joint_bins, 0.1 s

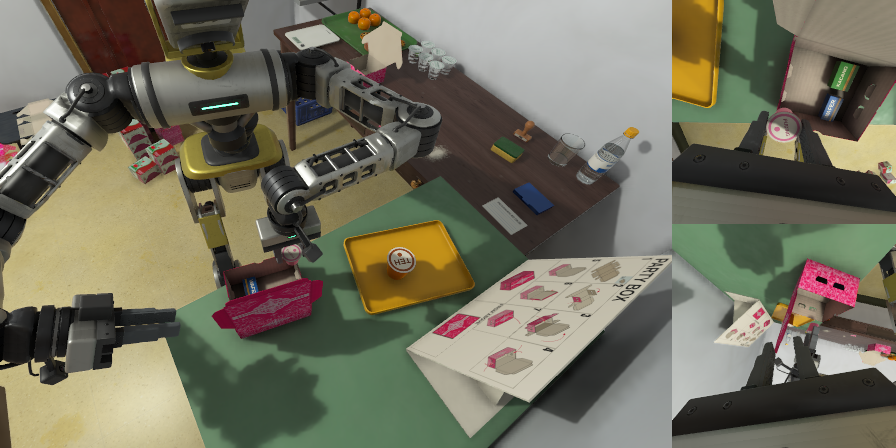R joints 65 48 -47 83 122 -79 89, 506 -159 1045, 3 87 -50, -86 -24 -46, 27. L joints 96 27 -91 106 96 -91 79, 399 64 957, -1 1 -100, 1 -100 -1, 43. Torso joints 378. Base. Camera 735 -4 1570, -51 25 -82, 34 94 7

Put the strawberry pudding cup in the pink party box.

128 128 128 128 128 128 128 62 126 121 127 124 125 130 130 97 128 128 128 128
